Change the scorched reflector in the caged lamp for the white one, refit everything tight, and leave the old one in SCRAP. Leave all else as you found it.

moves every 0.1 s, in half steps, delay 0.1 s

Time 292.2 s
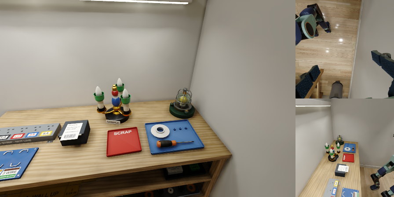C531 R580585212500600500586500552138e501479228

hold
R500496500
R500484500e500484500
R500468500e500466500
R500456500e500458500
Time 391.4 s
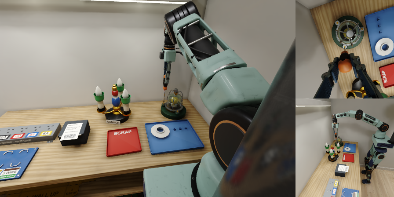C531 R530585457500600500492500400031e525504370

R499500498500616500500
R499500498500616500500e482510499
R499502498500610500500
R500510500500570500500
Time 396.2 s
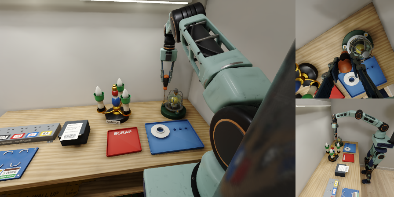C531 R529585457500600500595500470031e529504370

R502500499500618500500
R500500500500618500500
R499500498502618499500
R499500498500620500500
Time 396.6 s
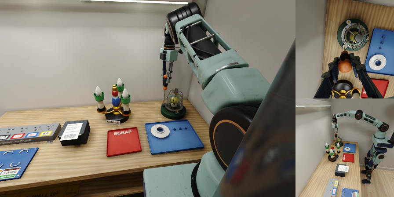C531 R530585457500600500535500406031e526504370

R499498498500616500500
R502500499500616500500
R500500500500616500500
R500500500500618500500
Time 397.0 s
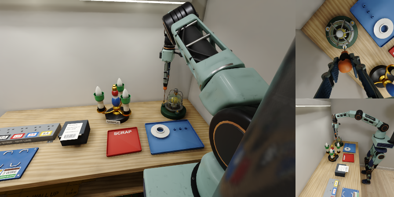C531 R530585457500600500450500413031e524505370

R500502500500610500500
R499510498500568500500e485510500
R499518498500516500500
R498516501500454500500
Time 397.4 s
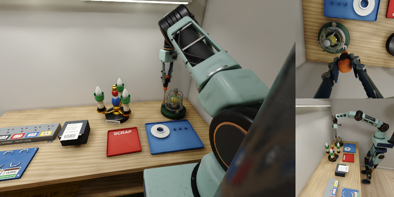C531 R529587457500600500414500450031e522506370

R501512502500406500500
R501510502500386500500
R501510502500380500500
R501510502500380500500
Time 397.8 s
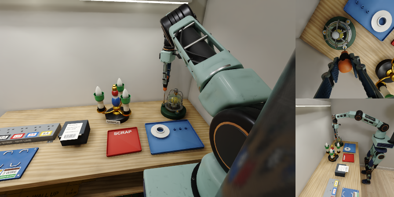C531 R529587457500600500464500407031e523506370

R502510504500380500500
R501510502500380500500
R501510502500380500500
R501510502500378500500
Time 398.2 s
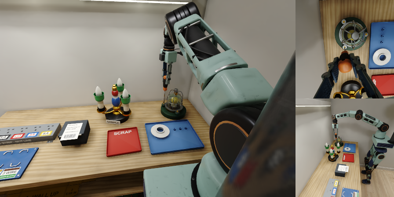C531 R529587457501600500550500413031e526504370

R501510502498380501500
R499510503498382501500
R499510503500378500500
R498510501500378500500
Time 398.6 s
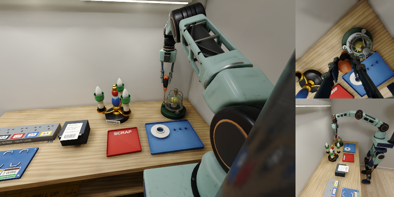C531 R529587457500600500599500485031e529504370

R501510502500380500500e509500500
R501510502500380500500e510500502
R498510501500380500500e512498503
R498510501500378500500
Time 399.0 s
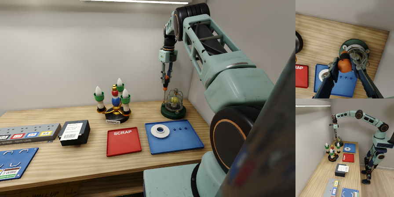C531 R529587457500600500574500567031e532503370

R500510500500378500500
R500510500500382500500
R500510500500382500500
R500510500500380500500
